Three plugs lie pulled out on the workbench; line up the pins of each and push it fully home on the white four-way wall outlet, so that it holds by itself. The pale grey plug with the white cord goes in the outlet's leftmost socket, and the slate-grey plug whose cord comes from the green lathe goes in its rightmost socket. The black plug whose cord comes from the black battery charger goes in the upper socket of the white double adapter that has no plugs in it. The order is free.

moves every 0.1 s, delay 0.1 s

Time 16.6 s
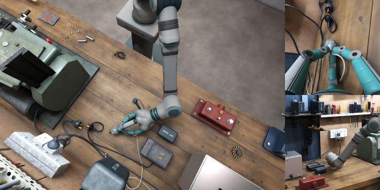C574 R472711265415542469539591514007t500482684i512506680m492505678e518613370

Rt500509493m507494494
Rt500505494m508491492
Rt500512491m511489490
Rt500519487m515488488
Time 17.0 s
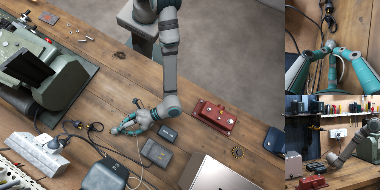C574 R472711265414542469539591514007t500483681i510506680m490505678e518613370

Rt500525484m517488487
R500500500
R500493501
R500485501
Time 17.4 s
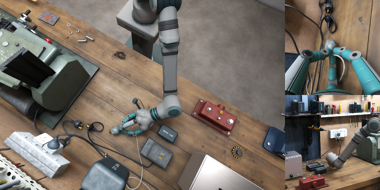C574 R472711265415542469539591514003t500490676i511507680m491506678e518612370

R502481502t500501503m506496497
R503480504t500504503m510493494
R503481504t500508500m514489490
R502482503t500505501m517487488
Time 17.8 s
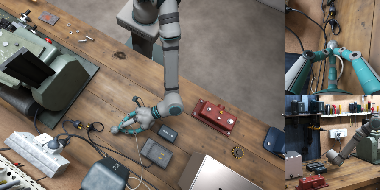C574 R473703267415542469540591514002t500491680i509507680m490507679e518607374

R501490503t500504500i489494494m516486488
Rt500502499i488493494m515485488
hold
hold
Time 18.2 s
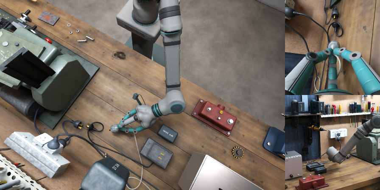C574 R473700268415542469540591514002t500491681i509507680m490507680e518605375

R500499500t500499496i488494494
Rt500497497i487495494m515486488
R499491501496500499500t500496497
R498476503489499497500t500504495i489498495m515491490
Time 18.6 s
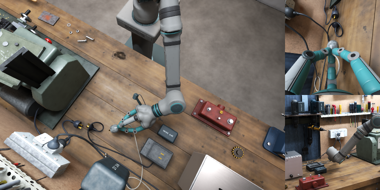C574 R473699268415542469540591513002t500485680i506504679m490500679e517604376

R496466504485498495500t500511495i491498496m514494491
R495466503484499494500t500518494i493498496m514496492
R495469503483499494500
R495471503483499494500
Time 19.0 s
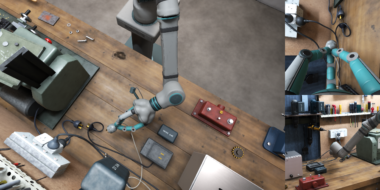C574 R471685268419540458547588493001t500486680i505506680m490501679e513594388

R494472502484499495500
R494474501484499495500t500505498
R494476501483499495500t500508497
R493478500483499495500t500510496
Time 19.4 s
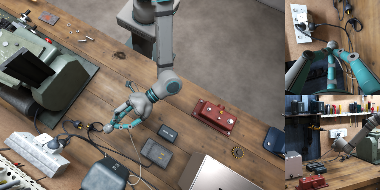C574 R469673269423534447554579472001t500487680i505507680m490503679e509589398

R492480499484498495500t500513494
R492481498484498494500t500515492
R492484498483499494500t500516490m514490490e493495509
R492486497483499495500
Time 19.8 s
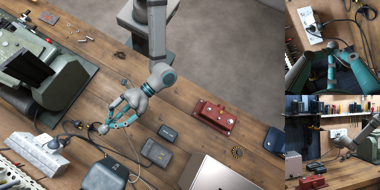C574 R466664268426526437561565455001t500488680i505508680m490504680e506587403

R491488496483499495500
R490488496483499495500
R491491495483498495500
R490492494483498494500
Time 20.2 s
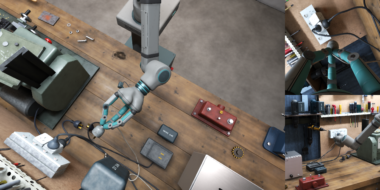C574 R462658266429514431566546441001t500488680i505507680m490503679e504588404

R490495493484499494500
R490496492483499495500
R489499492483498495500
R489499491483498495500
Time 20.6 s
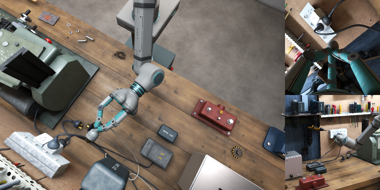C574 R457656263431502428570523433001t500488680i505507680m490503679e501591400

R488501490483499495500
R488503489483499495500
R491503492487499496500
R496502497
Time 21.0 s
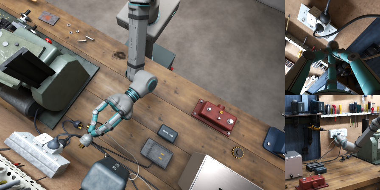C574 R452656258432489428572500431001t500488680i505507680m490503679e498597393

hold
hold
hold
R497498498505499505500
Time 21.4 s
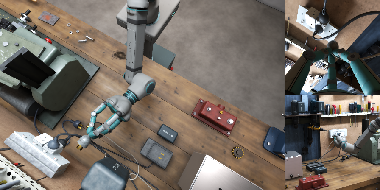C574 R452656258432487428573498431001t500488680i505507680m490503679e498598393

R494497495510499510500
R493497495512500512500
R494498496512500512500
R493497496512499512500
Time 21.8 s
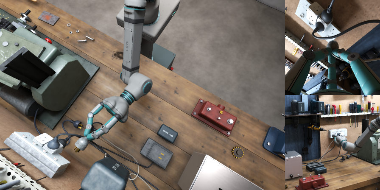C574 R449655256434488425571522434001t500488680i505507680m490503679e496597393

R492497495512499512500
R493497495512499512500
R494497496512499512500
R493497496511499512500
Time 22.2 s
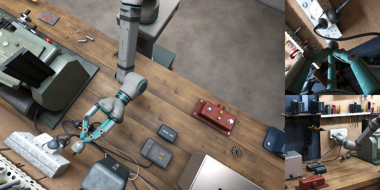C574 R446654253437491423566547441001t500488680i505507680m490503679e495595394

R494497495511499512500
R493497495512500512500
R492498496512500512500
R490502498509499509500
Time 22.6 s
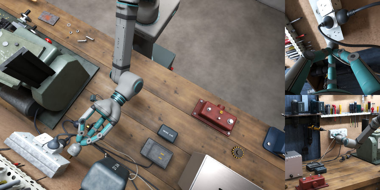C574 R443653251439493421555569452001t500488680i505507680m490503679e493595394

R487506500505499505500
R484509503502500502500
R484510505
R489506504
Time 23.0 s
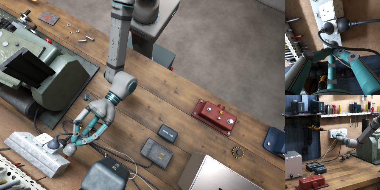C574 R437657252440494420552573456001t500488680i505508680m490503679e490596393

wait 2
R500500500
hold
R498501497502500503500
R496501495503501505500
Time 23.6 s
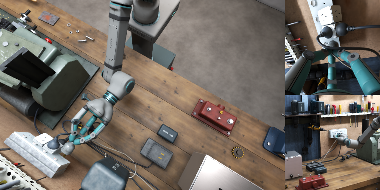C574 R435658252440494420551575457001t500488680i505508680m490503679e489596393

R495501493
R495500492
R495499492
R495499493
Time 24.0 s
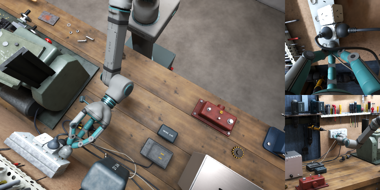C574 R433659249439494421548577458001t500488680i505508680m490503679e488598390

R495498495
R496499496
R497499496t500504498
R496499495t500506497
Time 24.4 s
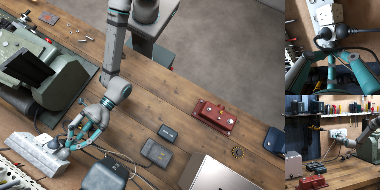C574 R432659247439494421548577458001t500488680i505508680m490503679e488599389

R496498494t500508496
R495497492t500511495
R494497491t500514494
R493497490t500516492
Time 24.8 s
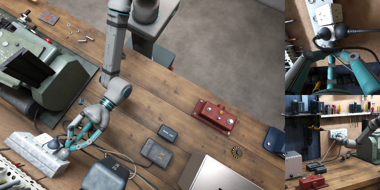C574 R432659247439494421548577457001t500487680i505507680m490503679e488599389

R493497489
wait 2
R496498492
R498498496
R500499499
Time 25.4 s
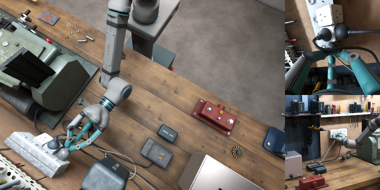C574 R432659247439494421548576457001t500488680i505507680m490503679e488599389

R501500501500500500500t500503499
R501500501t500505498i491494495
Rt500507496i490494494
Rt500510495i488494494
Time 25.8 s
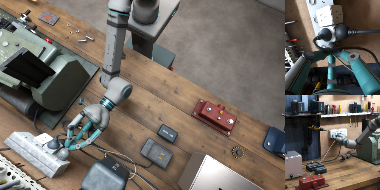C574 R432659248439494421548576457001t500487680i505507680m490503679e488599389

Rt500512493
Rt500498496i505503500m495503499
Rt500490498i509504501m491505500
Rt500489498
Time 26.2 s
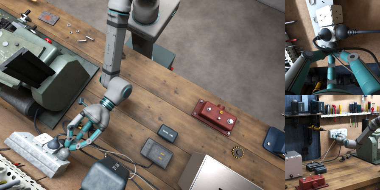C574 R432659247439494421548576457006t500486677i507508680m488504678e488599389

Rt500484501i509504500m490507501
Rt500490502i509504500m493506501
Rt500494502i510503500
Rt500499501i510503500m498503500
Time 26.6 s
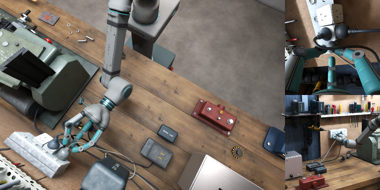C574 R432659248439494421548577457027t500473679i515511679m478511679e488599389

hold
Rt500501500
hold
hold
R513502517
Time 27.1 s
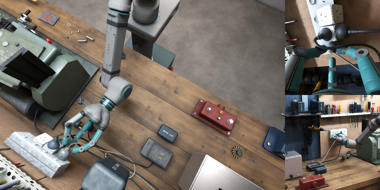C574 R432659248439494421548577457030t500473679i519512678m477512679e488599389

R525503534501500499500
R527504536505504497500m500501500
R524504531509508495500
R517504521509507495500
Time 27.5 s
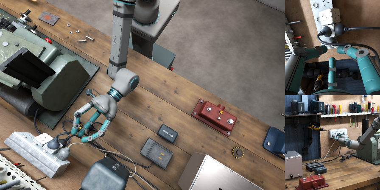C574 R442660260436500423549577459031t500473679i521513679m477513679e495591400

R507502509504504497500
Ri501500500
hold
R500500500
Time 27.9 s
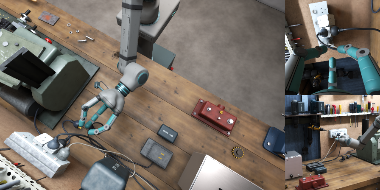C574 R444661264432507427550577461033t500473679i523513679m477513679e497590401

R504502504504503498500
R509504509509507495500
R511506509511509493500
R510510507512509492500
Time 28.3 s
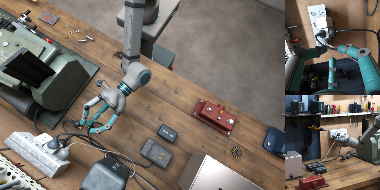C574 R447663267428516433551578464033t500473679i523513679m477513679e500588403

R508513505512510492500
R506512503512510492500
R505514501513510492500
R504516499512510493500
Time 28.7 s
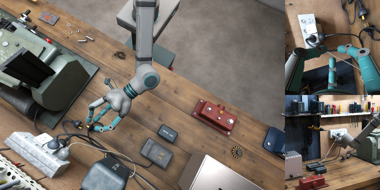C574 R450669270423537448556578471033t500473679i523513679m477513679e504587398

R503517497512510493500
R502518496512510492500
R501519495512510492500
R500520493512510493500
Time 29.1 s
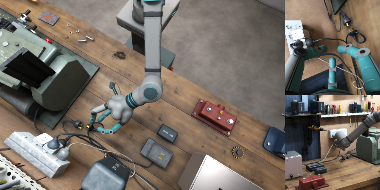C574 R451678269422554468561575477033t500473679i523513679m477513679e507592387

R499521492512510493500
R499522491512509492500
R498523490512509492500
R497524489512510493500
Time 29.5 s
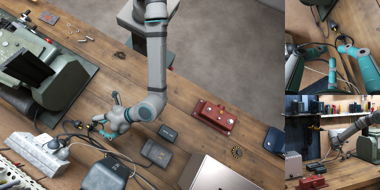C574 R451688266426567490567572481033t500473679i523513679m477513679e508603371

R497523489511509494500e498546466
R497520489509507494500e497548472
R497518490508506495500e496546475
R498511494505504497500e498531484
